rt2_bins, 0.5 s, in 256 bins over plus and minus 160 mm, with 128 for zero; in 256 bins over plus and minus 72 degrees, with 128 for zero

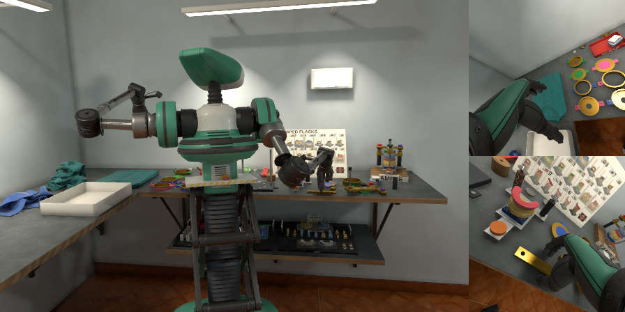R 155 -519 25, 0 0 -100, 93 -36 0, 48, tips 15 14 124, 24 78 125, 6 78 125, -10 41 59, -22 40 54. L 398 332 336, 0 1 -100, -100 -1 0, 96, tips 15 12 123, 21 -106 124, 4 -106 125, -13 -107 122, -28 -104 102. Base. Camera -1461 141 523, 97 -14 -19, -15 -99 -3

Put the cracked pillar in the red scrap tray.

0 136 132 182 129 128 135 43 128 122 127 128 134 128 128 135 128 128 128 132 128 128 128 128 128 128 128 128 128 0 128 128 128 128 128 128 128 128 128 128 128 128 128 128 128 128 128 128
